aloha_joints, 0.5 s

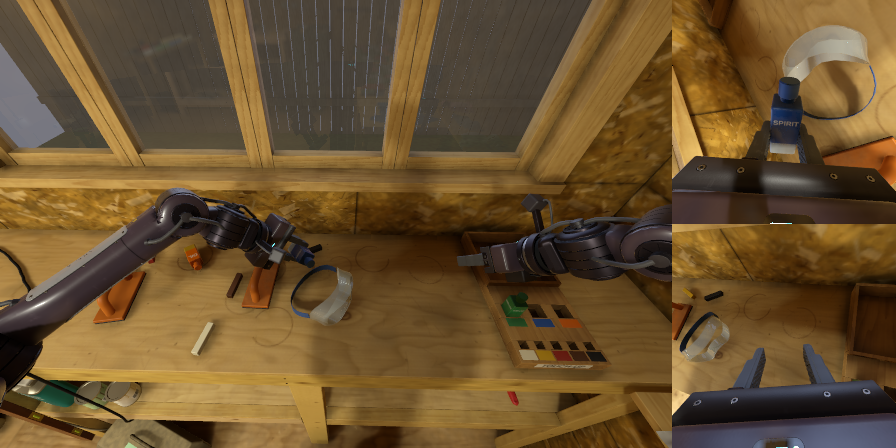R joints 101 90 -102 124 -51 -4 109, 496 -297 1207, 56 29 -78, 27 -95 -16, 50. L joints 54 47 -53 103 -62 -14 -11, 565 91 1158, 39 -52 -76, -54 54 -65, 32. Torso joints 931. Base. Head 0 43. Camera 139 -1 1647, 73 0 -69, 0 -100 0
[0.936, 0.826, -0.922, 1.791, -1.078, -0.249, -0.185, 0.29, 1.770, 1.575, -1.775, 2.165, -0.889, -0.073, 1.906, 0.45, 0.931, 0.000, 0.000, 0.000, -0.001, 0.751]

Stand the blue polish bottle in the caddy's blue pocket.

[0.807, 0.681, -0.893, 1.830, -0.853, -0.367, 0.027, 0.25, 1.730, 1.562, -1.760, 2.247, -0.684, -0.082, 1.861, 0.48, 0.931, 0.000, 0.000, 0.000, -0.001, 0.751]
